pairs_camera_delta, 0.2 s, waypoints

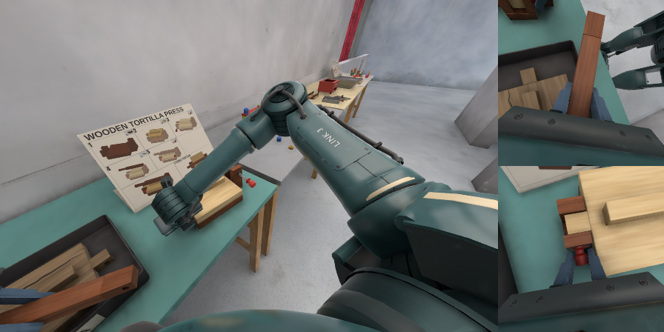R -205 167 522, -24 42 88, 73 -52 45, 26. L -368 256 289, 52 54 66, 38 55 -74, 34. Base. Head -31 37. Camera 493, 0 -80 -60

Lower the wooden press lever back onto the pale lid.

R: position x=+5 y=-10 z=-20 rotation rx=+0.3 ry=-0.2 rz=+0.1 | L: position x=+1 y=-2 z=-1 grip=-11 | base forward=+0 left=+0 turn_left=+0.0
